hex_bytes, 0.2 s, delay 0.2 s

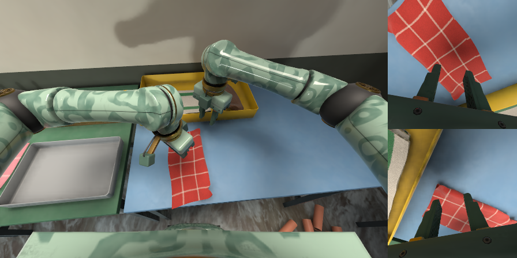R 47 416 333, -7 99 -9, 76 0 -65, 36. L -48 416 209, 9 99 8, -76 1 65, 37. Base. Camera 1323, 0 82 57, 100 0 0

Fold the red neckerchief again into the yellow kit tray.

7C17CE85984A7D79DC94978F9048698487C79D0958800800800
